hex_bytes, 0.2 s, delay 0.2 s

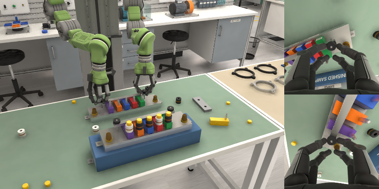R -202 599 937, -11 99 -10, 70 0 -72, 24, tips 18 -19 147, 18 21 147, -18 13 147, -18 -8 147. L 13 598 1012, 0 99 -15, 100 -1 -2, 25, tips 19 19 146, 18 -21 147, -18 -13 146, -18 10 147. Base. Camera 680, 0 52 85, 100 0 0

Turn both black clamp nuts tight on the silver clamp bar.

800800800800800800D8C80083B7EE8007B17E78007B37D98008447DB800800800800800800CE3800800800800800800800827801800800800800800800
